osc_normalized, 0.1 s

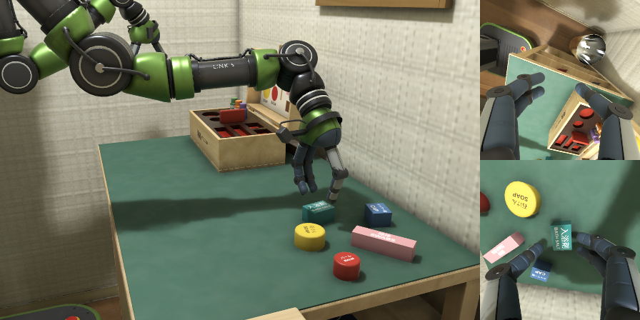R 659 -412 64, 1 -10 -99, -16 98 -10, 49, tips 0 -34 145, 12 33 147, -12 33 147. L 458 281 192, 0 0 -100, 96 29 0, 45, tips 0 32 145, 12 -31 146, -12 -31 146. Base. Camera 263 -1071 397, 32 88 -34, 94 -34 0

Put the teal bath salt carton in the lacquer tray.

[-0.001, -0.001, -0.032, 0.000, 0.000, 0.000, 0.22, 0.000, 0.000, 0.000, 0.000, 0.000, 0.000, 0.000, 0.000, 0.000, 0.000, 0.000, 0.000, 0.000, 0.000, 0.000, 0.28, 0.000, 0.000, 0.000, 0.000, 0.000, 0.000, 0.000, 0.000, 0.000, 0.000, 0.000, 0.000]
